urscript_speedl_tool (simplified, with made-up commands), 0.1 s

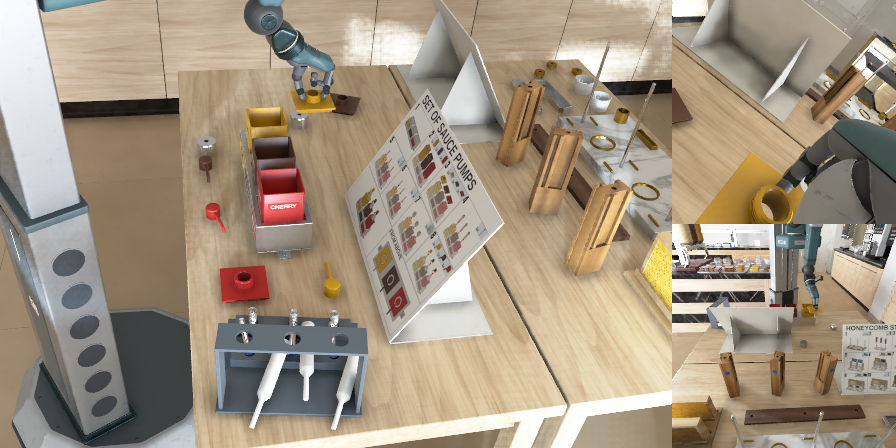R 1 751 1342, -2 99 13, 98 -1 22, 17, tips 14 25 124, 15 68 125, 7 45 63. Base. Camera 1723, 4 64 77, 100 -7 0

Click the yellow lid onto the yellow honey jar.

speedl(in_tool([-0.031, -0.199, -0.072, 0.00, 0.00, 0.00]), a=5)
rq_move(251)
set_thumb([0.000, 0.000, 0.000])
set_index([0.000, 0.000, 0.000])
set_middle([0.000, 0.000, 0.000])
set_base([0.000, 0.000, 0.00])
